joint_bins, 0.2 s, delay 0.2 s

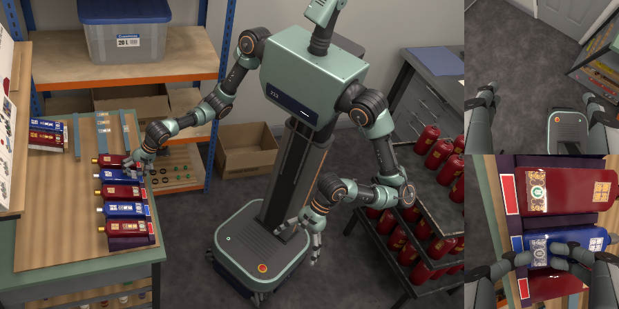R joints 8 13 92 1 -79 31, 545 -364 65, 36 -21 -91, 78 -46 42, 23, tips 0 -21 129, 12 19 131, -12 19 130. L joints -10 41 137 32 -92 119, 420 311 212, 43 0 -90, 0 -100 0, 126, tips 0 75 145, 12 -74 147, -12 -74 147. Torso joints 785. Base. Camera 1190 547 1331, -58 -41 -71, -67 73 13

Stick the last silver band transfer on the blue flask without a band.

130 128 127 129 124 127 48 128 128 128 128 129 128 128 129 128 128 128 128 128 128 128 255 128 128 128 128 128 128 128 128 128 128 128 128 128
